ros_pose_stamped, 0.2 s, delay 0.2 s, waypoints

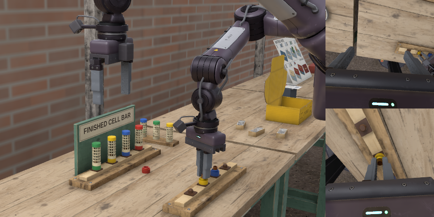R 411 10 65, 0 0 -100, 89 -46 0, 12. L 539 281 322, 0 0 -100, 0 -100 0, 110. Base. Camera 0 1202 549, 40 -89 -24, -91 -42 2
right_pose: {position: {x: 0.4115, y: 0.0098, z: 0.0649}, orientation: {x: -0.854, y: -0.521, z: -0.001, w: 0.000}}
right_gripper: {position: 0.0117}
left_pose: {position: {x: 0.5391, y: 0.2809, z: 0.3217}, orientation: {x: 1.000, y: 0.000, z: -0.001, w: 0.001}}
left_gripper: {position: 0.1100}
base: {forward: 0.0000, left: 0.0000, turn_left: 0.000}

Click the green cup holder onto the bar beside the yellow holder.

right_pose: {position: {x: 0.4113, y: 0.0092, z: 0.0684}, orientation: {x: -0.856, y: -0.517, z: -0.001, w: 0.002}}
right_gripper: {position: 0.0257}
left_pose: {position: {x: 0.5389, y: 0.2811, z: 0.3217}, orientation: {x: 1.000, y: 0.000, z: 0.000, w: 0.000}}
base: {forward: 0.0000, left: 0.0001, turn_left: 0.001}
